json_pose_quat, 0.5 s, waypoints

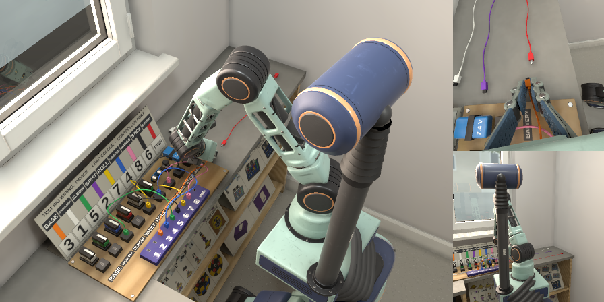R 439 -82 25, 17 -59 -79, -96 -28 1, 11. Base. Camera -216 727 1187, 40 -54 -74, -81 -59 0
{"arm": {"position": [0.439, -0.082, 0.025], "rotation": [0.197, 0.756, -0.568, 0.257], "gripper": 0.011}, "base": [0.000, 0.000, 0.000]}

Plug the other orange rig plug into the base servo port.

{"arm": {"position": [0.443, -0.061, 0.101], "rotation": [0.125, 0.571, -0.758, 0.289], "gripper": 0.000}}
